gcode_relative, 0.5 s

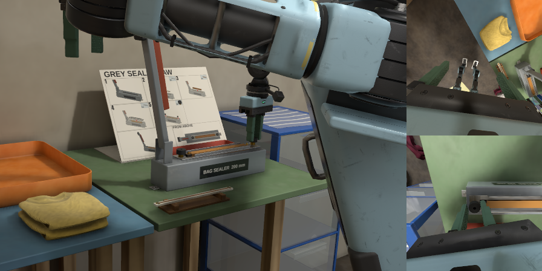R 209 -591 103, 2 1 -100, 52 85 2, 29. L 496 20 379, 0 0 -100, 0 -100 0, 110. Base. Camera 177 869 441, 12 -97 -23, -99 -13 4

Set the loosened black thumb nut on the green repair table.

T1 G91 G1 X-0.9 Y-1.7 Z1.5 A0.6 B0.7 C-58.5 S32.6
